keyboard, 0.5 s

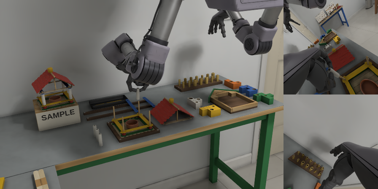R 394 311 1614, 0 100 0, -39 0 92, 96, tips 15 -12 123, 26 105 124, 5 106 125, -16 106 122, -40 102 103. L -38 486 1252, 0 100 0, -92 -1 -39, 2, tips 15 -32 108, 21 -54 110, 5 -44 69, -11 -41 62, -27 -39 56. Base. Camera 628, -2 37 93, 100 5 0

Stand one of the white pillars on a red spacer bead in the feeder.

L> f11 w1 l2 x2
